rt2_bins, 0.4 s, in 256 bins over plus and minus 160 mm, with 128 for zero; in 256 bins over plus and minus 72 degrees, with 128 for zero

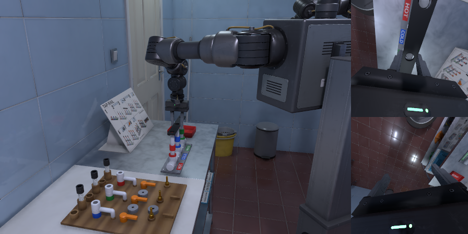R 445 -282 450, 0 0 -100, 0 100 0, 110. L 569 301 190, 1 0 -100, 57 82 0, 35. Camera -646 788 682, 88 -35 -33, -37 -93 -1

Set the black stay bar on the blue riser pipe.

0 128 128 128 128 128 128 0 128 128 120 128 128 128 255
